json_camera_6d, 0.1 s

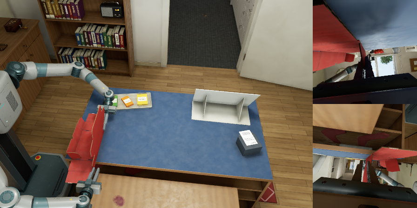R -360 395 1534, 6 -43 90, -100 -8 2, 16. L -363 165 1755, -9 88 -47, 100 9 -2, 3. Base. Camera 1429, 1 -70 -72
{"right": {"position": [-0.360, 0.395, 1.534], "rotation": [-0.064, 0.897, 0.437, -0.996, -0.083, 0.025], "gripper": 0.016}, "left": {"position": [-0.363, 0.165, 1.755], "rotation": [-0.021, 0.467, 0.884, 0.996, 0.087, -0.022], "gripper": 0.003}, "base": [0.000, 0.000, 0.000]}

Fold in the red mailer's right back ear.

{"right": {"position": [-0.359, 0.390, 1.542], "rotation": [-0.064, 0.898, 0.435, -0.996, -0.084, 0.026], "gripper": 0.016}, "left": {"position": [-0.363, 0.166, 1.754], "rotation": [-0.017, 0.467, 0.884, 0.996, 0.082, -0.024], "gripper": 0.006}, "base": [0.000, 0.000, 0.000]}
